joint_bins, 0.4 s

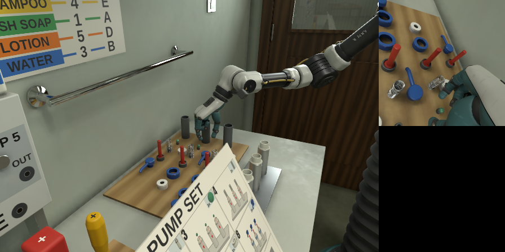R joints 9 40 84 36 -57 6, 482 -496 78, -1 1 -100, 99 -15 -1, 19, tips 15 23 125, 15 71 126, 7 43 74, -10 40 66, -21 39 60. Torso joints 374. Base. Camera 913 222 515, -41 -81 -43, -89 46 -3

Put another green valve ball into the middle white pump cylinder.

150 123 84 138 141 96 51 128 128 128 128 128 128 128 128 128 128 128 128 128 128 128 128 128 128 128
